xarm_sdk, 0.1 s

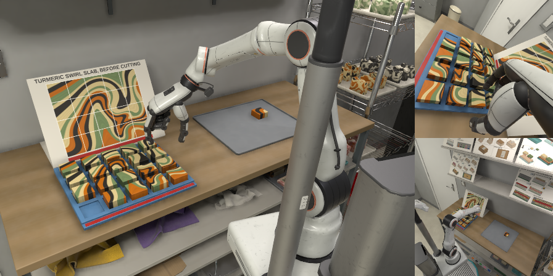R 506 290 93, -2 1 -100, 11 99 1, 53, tips 21 15 176, 22 117 178, 9 62 106, -14 57 94, -31 55 84. Base. Camera -507 507 724, 80 -29 -52, -32 -95 4
arm.set_servo_cartesian([506.0, 290.0, 92.7, 179.4, -1.0, 173.8])
arm.set_gripper_position(332)
arm.move_thumb(21.0, 15.1, 176.5)
arm.move_index(21.6, 116.9, 177.8)
arm.move_middle(9.1, 62.2, 105.7)
arm.move_ring(-14.0, 56.9, 93.6)
arm.move_little(-30.6, 55.4, 84.3)
base.move(0.0, 0.0, 0.0)

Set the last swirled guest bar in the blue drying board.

arm.set_servo_cartesian([531.7, 239.0, 93.5, 180.1, -0.2, 161.9])
arm.set_gripper_position(331)
arm.move_thumb(20.6, 14.5, 176.5)
arm.move_index(21.6, 117.7, 177.6)
arm.move_middle(9.2, 62.2, 104.9)
arm.move_ring(-14.1, 57.7, 93.1)
arm.move_little(-29.8, 55.5, 84.0)
base.move(0.0, 0.1, 0.0)
